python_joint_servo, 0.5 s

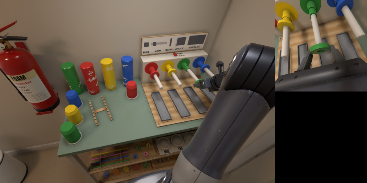R joints 49 32 87 51 41 -83, 508 -338 136, 69 0 -73, 1 -100 1, 57. Torso joints 407. Base. Head -12 44. Camera 21 135 637, 70 -15 -69, -21 -98 0
arm.servo_j([0.851, 0.558, 1.515, 0.890, 0.724, -1.453])
arm.gripper.move(0.057)
torso.move(0.407)
base.move(0.000, 0.000, 0.000)
head.move(-0.210, 0.768)

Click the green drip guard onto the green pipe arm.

arm.servo_j([0.788, 0.620, 1.413, 0.843, 0.708, -1.352])
arm.gripper.move(0.047)
